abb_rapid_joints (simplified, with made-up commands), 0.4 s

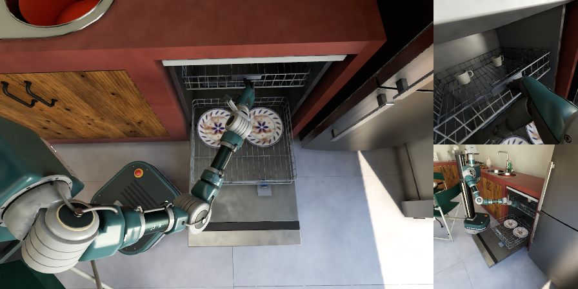R joints 27 21 -27 73 60 -32 27, 670 -55 617, 18 77 -62, 98 -17 8, 96, tips 15 -12 123, 20 107 124, 4 106 125, -13 107 122, -28 104 102. Torso joints 508. Camera 291 -349 1449, 19 21 -96, 69 -72 -2
MoveAbsJ [27.0,21.3,-26.7,73.5,60.0,-32.0,26.6], v10, fine, tool0;
g_MoveTo 96.0;
Set_thumb [15.0,-12.0,123.1];
Set_index [20.4,106.6,123.8];
Set_middle [4.0,106.3,125.3];
Set_ring [-12.5,106.7,121.6];
Set_little [-28.2,104.4,102.2];
Set_torso [508.4];

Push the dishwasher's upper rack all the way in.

MoveAbsJ [30.2,18.2,-27.6,69.0,59.0,-31.4,26.0], v80, fine, tool0;
Set_thumb [14.9,-12.0,123.1];
Set_index [21.9,107.6,123.5];
